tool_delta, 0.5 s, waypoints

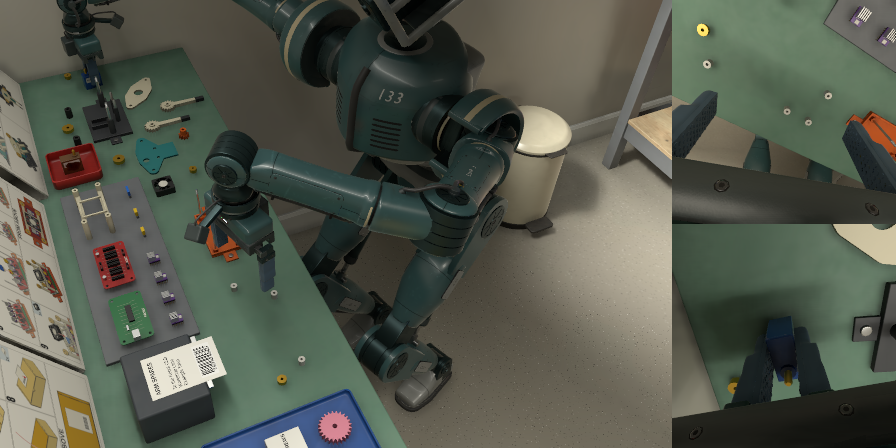R -561 992 1434, -1 100 1, 55 1 -83, 19. L -130 848 737, 0 100 0, -66 0 75, 110. Base. Camera 1839, 1 72 69, 100 -2 0

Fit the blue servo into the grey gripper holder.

R496512414500500471490 L500500500 B500500500
